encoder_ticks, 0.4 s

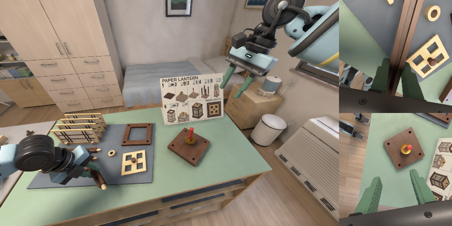R joints 120 42 -78 87 -70 101 -75, 502 -211 395, -2 25 -97, 81 57 13, 48. L joints 91 77 -94 129 75 -60 -80, 370 291 114, 17 -25 -95, 69 -65 30, 21. Torso joints 477. Base. Camera 148 -2 606, 75 -2 -66, -2 -100 0
3410,2531,1158,3043,1254,3192,1189,48,3084,2920,978,3517,2905,1369,1140,21,477,0,0,2048

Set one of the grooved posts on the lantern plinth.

3314,2420,1153,2891,1314,3149,1195,48,3067,2820,964,3572,2770,1468,1020,1,478,0,0,2048
